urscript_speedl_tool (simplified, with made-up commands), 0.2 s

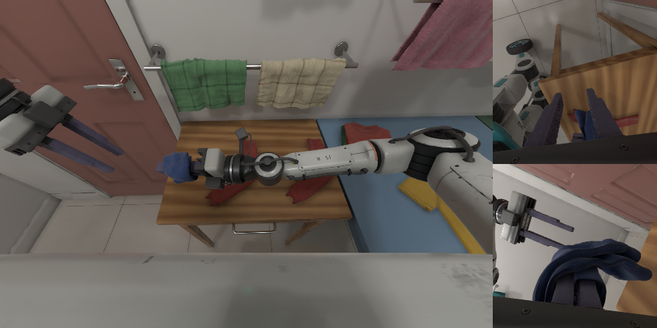R -205 345 220, -98 16 12, 18 96 23, 4. L -340 338 241, 38 93 1, 7 -4 100, 40. Base. Head 0 56. Camera 1328, 0 83 56, 100 0 0

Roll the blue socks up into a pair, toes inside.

right: speedl(in_tool([-0.005, 0.037, 0.017, -0.12, -0.08, 0.52]), a=5)
right: rq_move(255)
left: speedl(in_tool([0.000, 0.000, 0.000, 0.00, 0.00, 0.00]), a=5)
left: rq_move(175)
set_base([0.000, 0.000, 0.00])
set_head([0.00, 0.00])
